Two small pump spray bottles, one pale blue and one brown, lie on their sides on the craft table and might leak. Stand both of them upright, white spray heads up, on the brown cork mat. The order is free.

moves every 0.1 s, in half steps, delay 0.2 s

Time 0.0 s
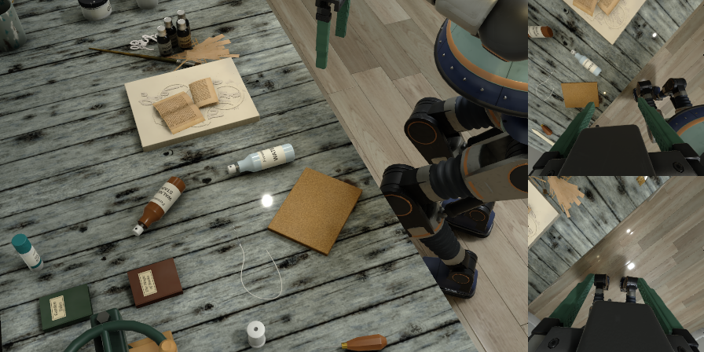C552 R532668536500600500544500590080e589618579 L526659442499600500543500590080e574609390

hold
R500504500 L500504500
R500516500e500516500 L500516500e500516500
R500532500e500532500 L500530500e500532500
R500544500e500542500 L500544500e500542500
R500552500e499546502 L500552500e499546497
R500548500e499546502 L500548500e498546499
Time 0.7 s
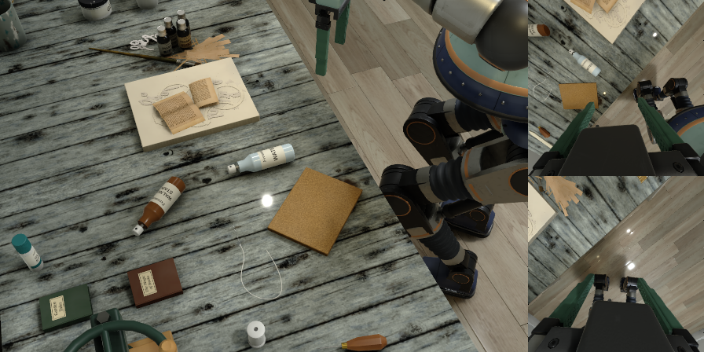C552 R532673536500600500543500590080e589621579 L526664442499600500543500590080e574613390

R500542500e500542500 L500542500e500542500
R500540500e500542500 L500542500e500542500
R500540500e500540500 L500540500e500540500
R500538500e500538500 L500538500e500538500
R500538500e500538500 L500538500e500540500
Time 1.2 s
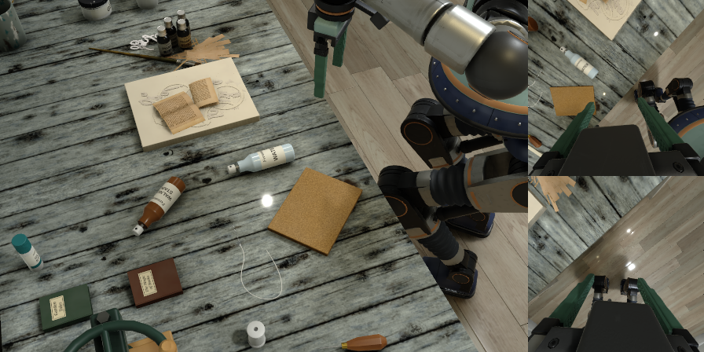C552 R532686536500600500544500590080e588634580 L526677442499600500543500590080e574625390

R500536500e501538498 L500536500e502538501
R500526500e502534496 L500526500e503532504
hold
hold
R500500500
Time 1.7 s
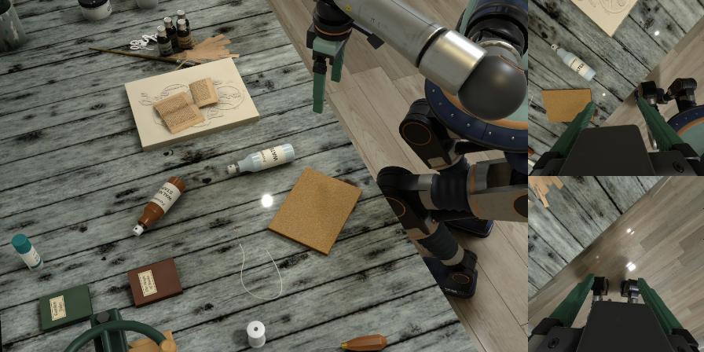C552 R532694536500600500543500590080e589644579 L526686442500600500543500590080e575636390

hold
hold
L492502494497494496486
L484506487497486492500
L477510484497478489500
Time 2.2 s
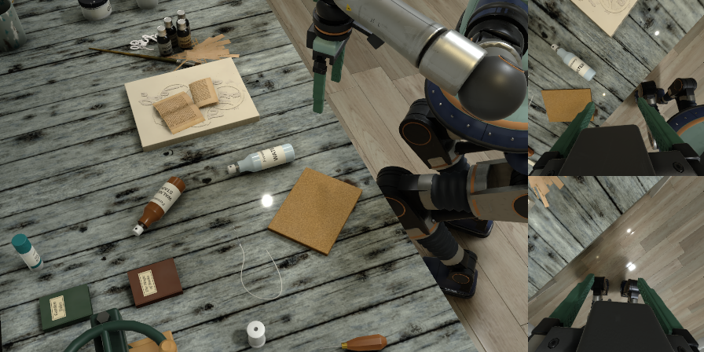C552 R532694536500600500543500590080e589644579 L526686442500600500543500590080e574636390

L472514481495474488500
L471518478494472486500
L471520478495472484500
L471522478497470485500
L470524480497470485500
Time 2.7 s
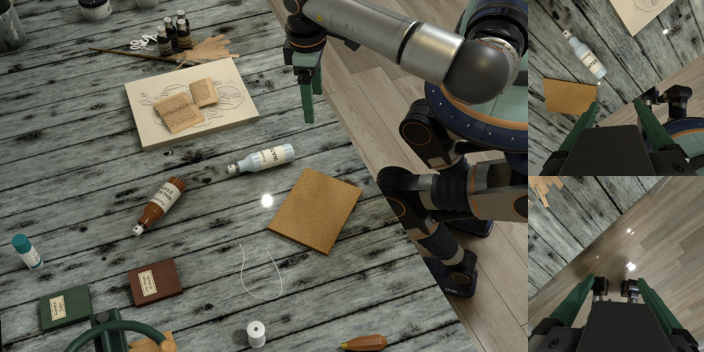C552 R532694536500600500543500590080e589644579 L519689437512599497521500598066e569633395

L472524481499470484500
L472526484501472485500
L472528484501470485500
L474528484501470485500
L476528485501472485500
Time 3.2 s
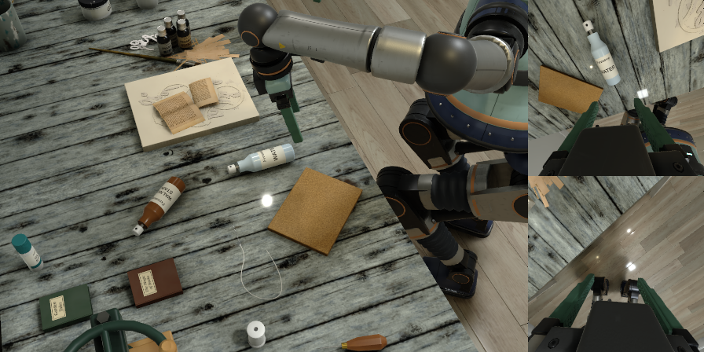C552 R532694536500600500543500590080e589644579 L510696431529595503490500600066e558634402

L479528489503474486500
L483524494504478488500
L488520496502484492500
L494510499500492496500
L498504499
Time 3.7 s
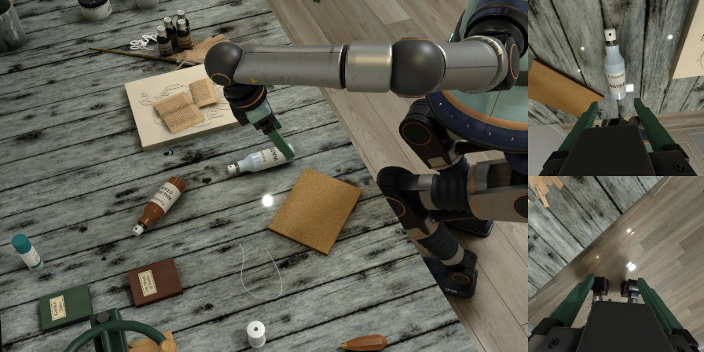C552 R532694536500600500543500590080e589644579 L505703429540591513468500595066e550640406

hold
hold
L489522499500498500490
L477542497
L475546496
L480536499
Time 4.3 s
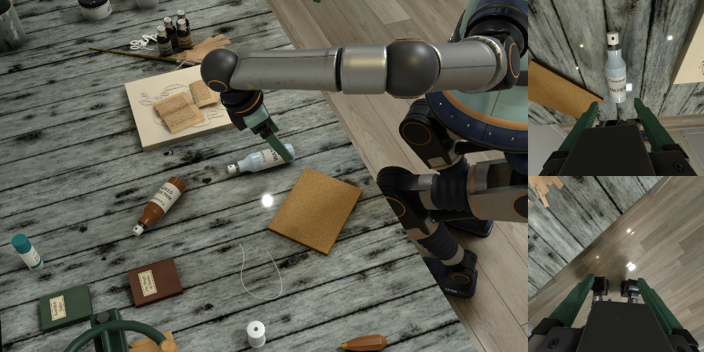C552 R532694536500600500544500590080e589644579 L503707429540590514466500594059e547642407

L485528499
L490522497
L495510497
L498504499
hold
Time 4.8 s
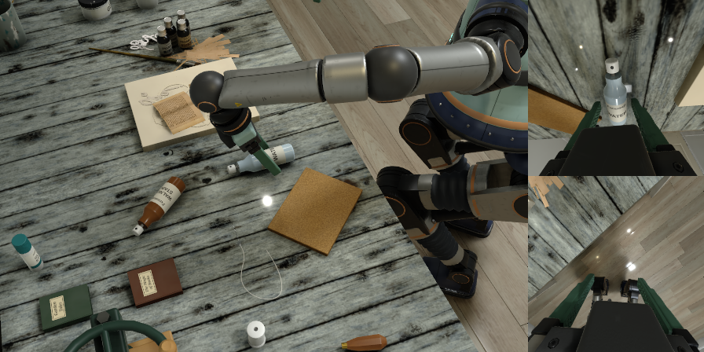C552 R532694536500600500543500590080e589644579 L498715428540590514466500594056e543646410

hold
L500498500499500502475
hold
L500500500
hold
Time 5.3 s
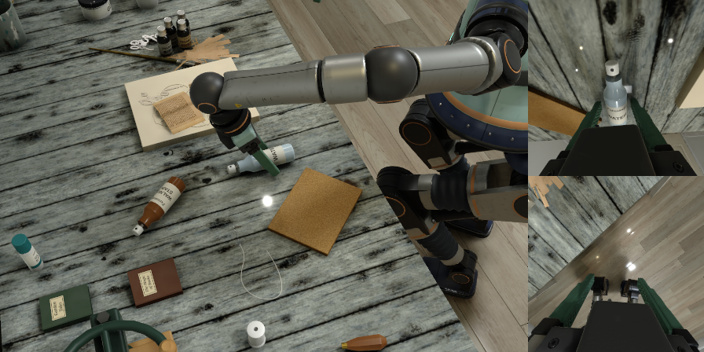C552 R532694536500600500544500590080e589644579 L498715428539591514466500594045e543645409

hold
hold
L500498500500500500495
L502484496501502503500
L502468492499506506500
L504458488496512512500e524470492
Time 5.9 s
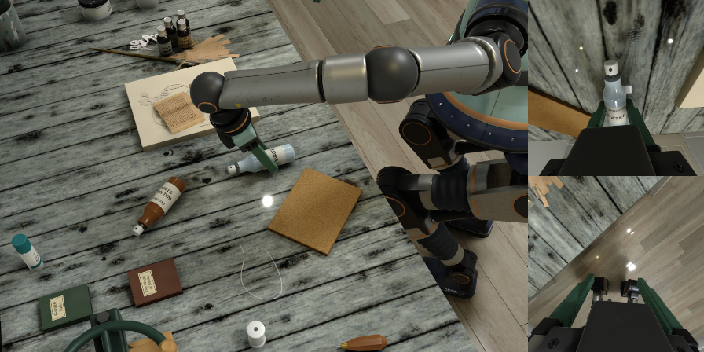C552 R532694536500600500543500590080e589644579 L498715428539591514467500594035e543645409

L503456486494516517500
L504458479493520521500
L506462476495524527500
L507468474497524528500
L507472474497524528500
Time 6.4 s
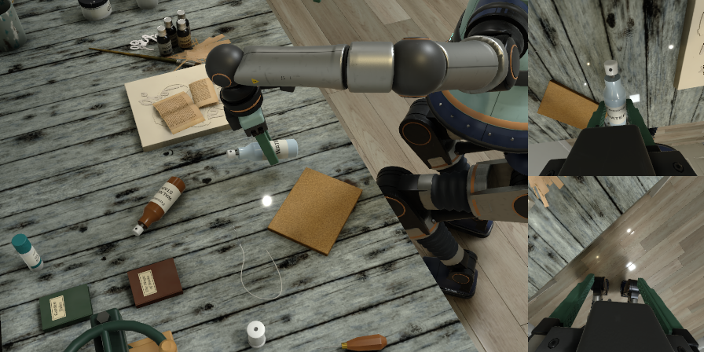C552 R532694536500600500543500590080e589644579 L500703423522597504483500599035e555638402

L505478473497524528500
L508480472499524529500
L507482474500524527500
L507484474501526528500
L508486475503526529500
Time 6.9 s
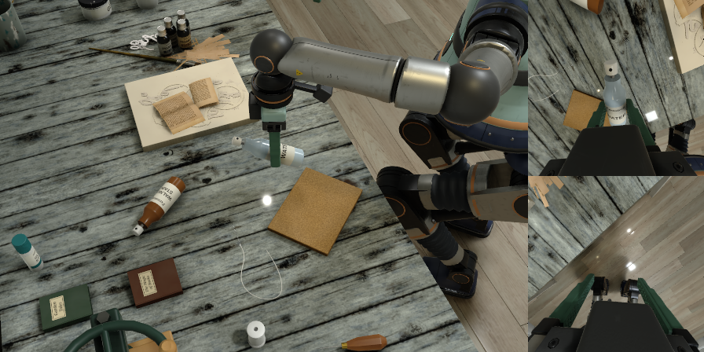C552 R532694536500600500543500590080e589644579 L501697416498600501503500600035e567639392

L509488478505524530500e568518468
L507490477505524530500
L508490475506524528500
L509494473509524527500
L510494476511524526500
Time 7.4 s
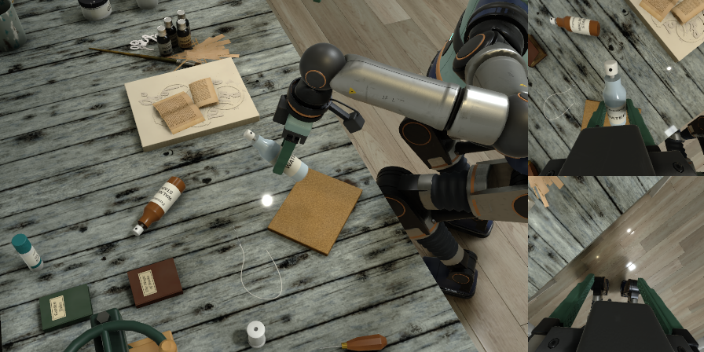C552 R532694536500600499544500590080e589644579 L503695409472596508527500596035e585646382

L512496477511524526500
L512498477511524526500
L511498479512524524500
L512500477514524525500
L512502477515524523500
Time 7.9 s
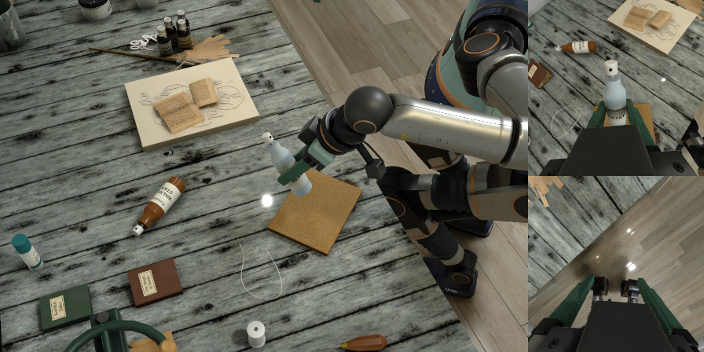C552 R532694536500600499543500590080e589644579 L506694403452584526548500588035e603653377

L513502480518524523500
L515504481518524523500
L515506481519524521500
L515510481519524521500
L514510482519524519500
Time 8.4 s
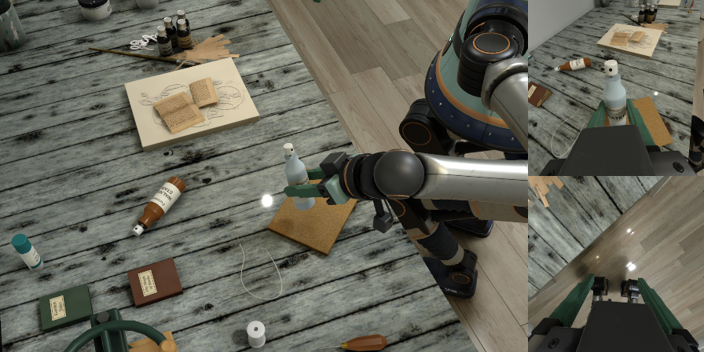C552 R532694536500600499543500590080e589644579 L510695397444563553568500573035e613671375

L514510482520524517500
L512512486517520515500
L510514489512514511500
L508512493508510506500
L505508496
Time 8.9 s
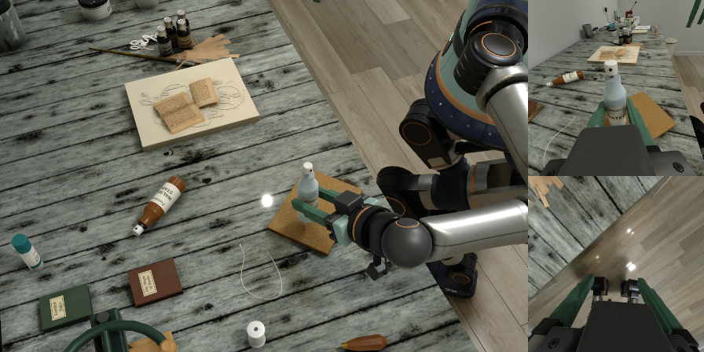C552 R532694536500600500543500590080e589644579 L514698392447544573581501558035e610682375

hold
hold
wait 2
L500502500
L500506500
L500508500
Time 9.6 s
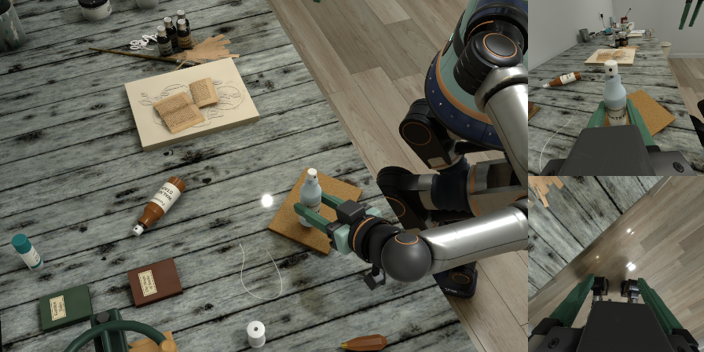C552 R532694536500600500544500590080e589644579 L514699392448542574582501557035e610683375

L501508498
L501508498
L500508500
L500508500
L500508500
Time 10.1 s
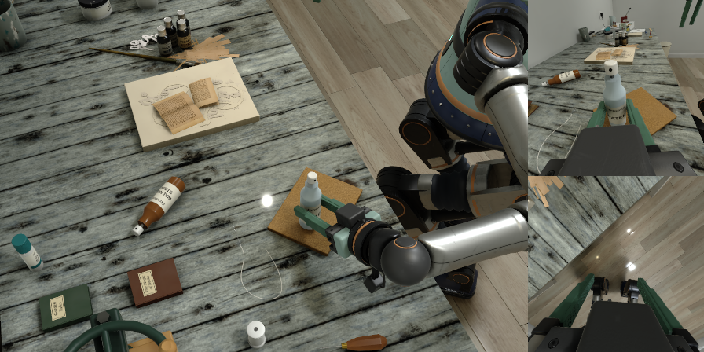C552 R532694536500600500543500590080e589644579 L514702392448542574582501557035e610684375

L500508500
L500508500
L500508500
L500500500
hold
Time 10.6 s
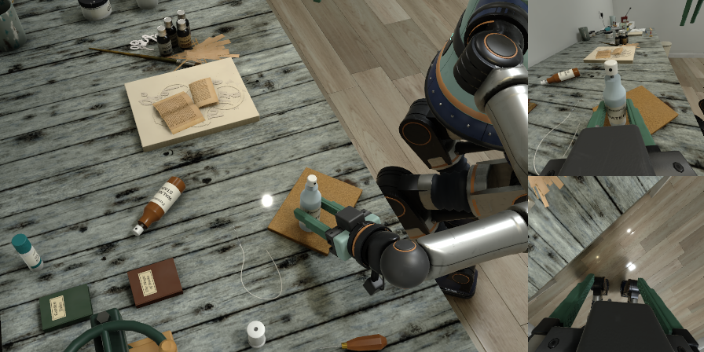C552 R532694536500600500543500590080e589644579 L514703392448542574582501557035e610685375

hold
hold
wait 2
L500500500500500500519
hold
hold
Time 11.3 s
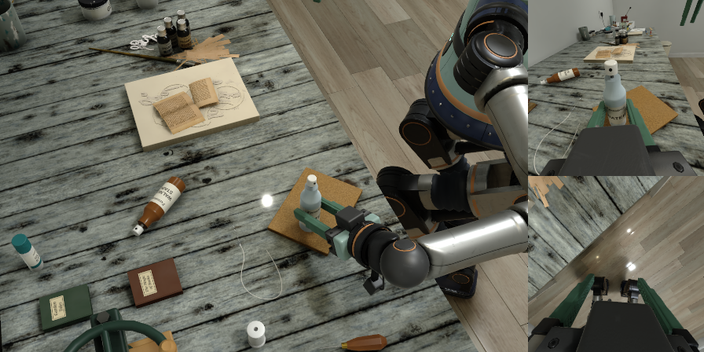C552 R532694536500600500544500590080e589644579 L514703392448542574582501557035e610685375

hold
hold
hold
L502498496500500500508
L508490488
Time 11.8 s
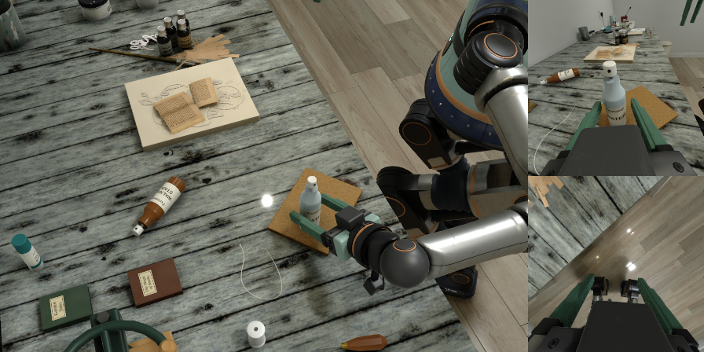C552 R532694536500600500543500590080e589644579 L514703392448542574582501557054e610685375

L514480478
L520470470
L523460465
L527448460
L526444462
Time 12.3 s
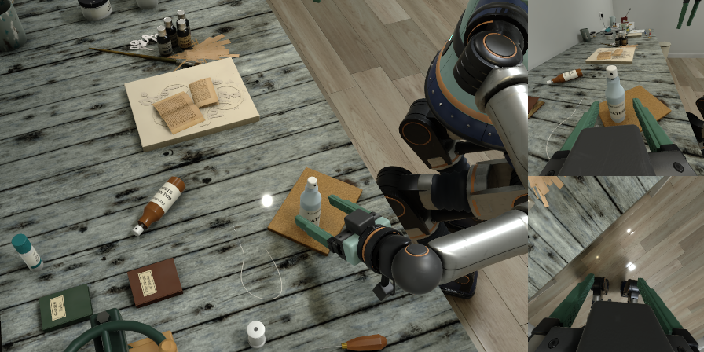C552 R532694536500600500543500590080e589644579 L518698386448542574582501557062e611683375

L524450467
L517464475
L509482487
L502496496
hold
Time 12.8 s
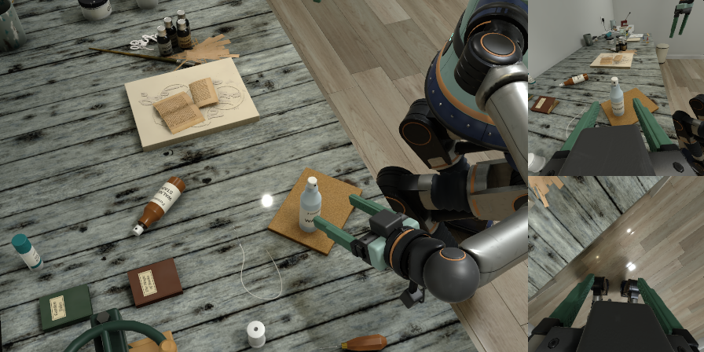C552 R532694536500600500543500590080e589644579 L524686377448543574582501557062e609679375

hold
R500498500 L500498500
R500486500e500486500 L500488500e500484500
R500470500e500470500 L500470500e500466500
R500458500e500460500 L500458500e500458500
R500454500e501456498 L500454500e498456499
R500454500e501456498 L500454500e498458499
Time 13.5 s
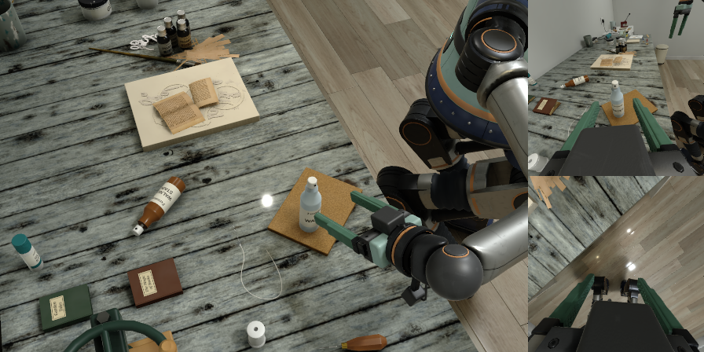C552 R532691536500600500543500590080e589641579 L524682377448542574582501557062e609675375

R500466500e499464502 L500466500e500462500
R500482500e498478504 L500482500e500476500
Re499492502 L500496500e500492500
hold
hold
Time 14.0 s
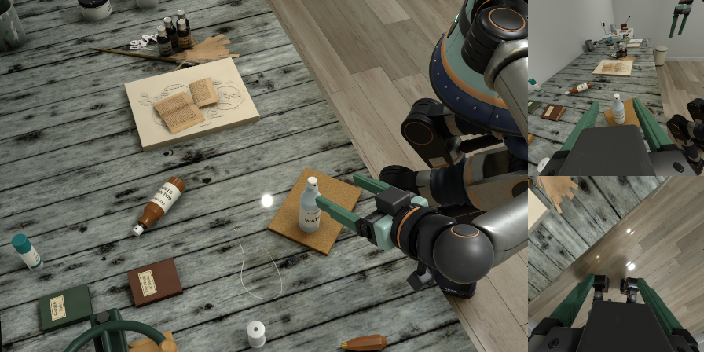C552 R532681536500600500543500590080e589631579 L524672377448543574582501557062e609665375

hold
L487486504499492497491
L472470510496484495500
R500500500 L462466516495478493500
L454468519493472492500
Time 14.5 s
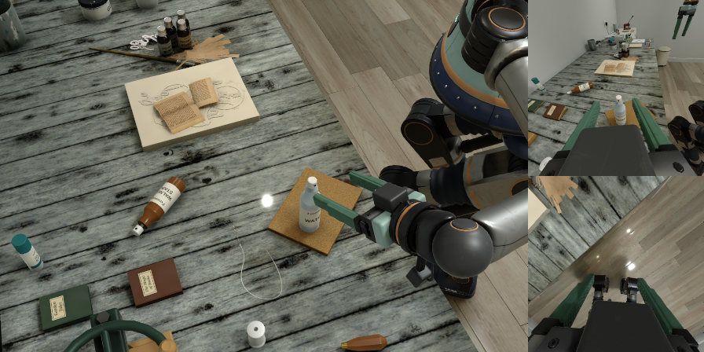C552 R532681536500600500543500590080e589631579 L522670378446544572580500560055e610664375

L449474521492468489500
L446482522494466490500
L447492520494466490500
L449498521495466488500e497452505
L449502521495466488500
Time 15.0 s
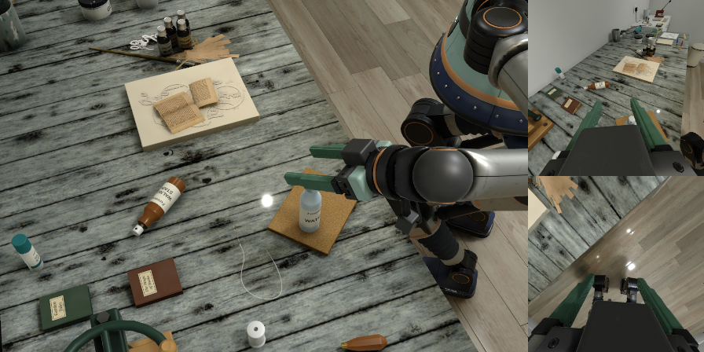C552 R532681536500600500544500590080e589631579 L509663383433554552560498580053e611657375

L451508522495466488500
L451512522497466487500
L451516522499464488500
L453518521499464488500
L456520520500466487500
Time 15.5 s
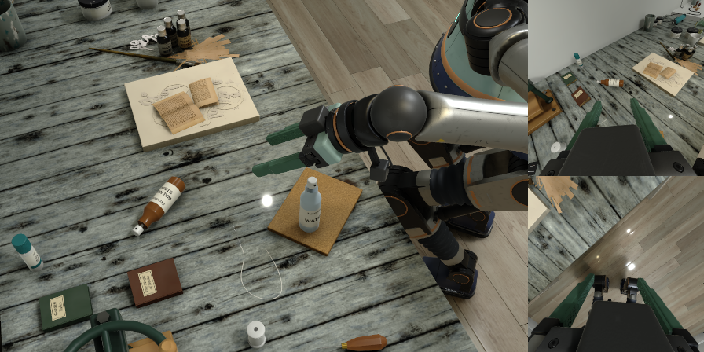C552 R532681536500600500543500590080e589631579 L494665389428564526531496595053e608643377

L456524520501466485500
L456526520502466488500e440440530
L456528520504464488500
L456530520505464487500
L458532521505464487500
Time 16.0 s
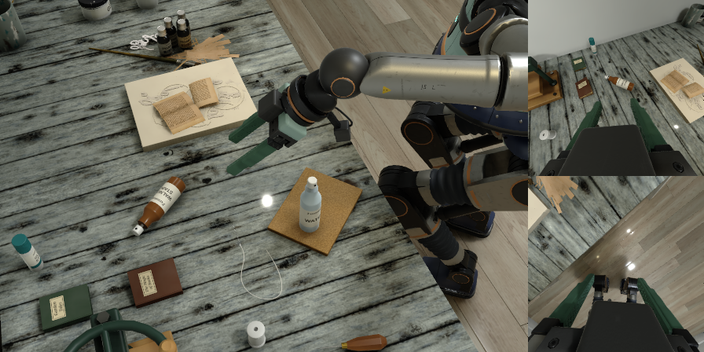C552 R532681536500600500543500590080e589631579 L482671395432574504498493600053e595627383

L459534519505466487500
L461534518506466489500
L462536516507466490500e428486544
L463536519508466488500e428490548
L463538519508466488500
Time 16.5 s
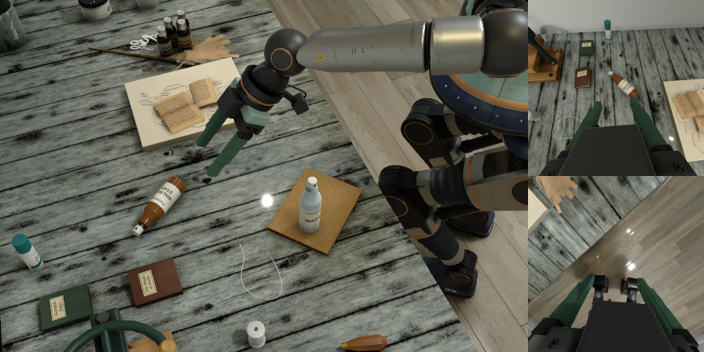C552 R532681536500600500544500590080e589631579 L470680401444582487465491593053e574619393

L465540516509466491500
L467540517511466492500
L469540516511466492500
L471540512511466492500
L474538511511468492500
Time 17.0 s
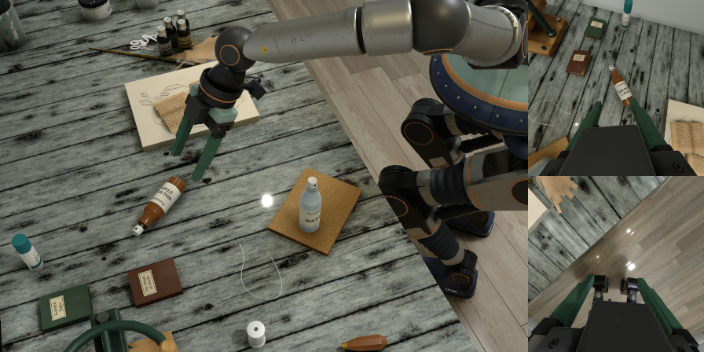C552 R532681536500600500544500590080e589631579 L460692406460589478433488573053e552621408

L478538507510470494500
L485532503509474496500
L490524502508480497500
L496512500504488500500
hold
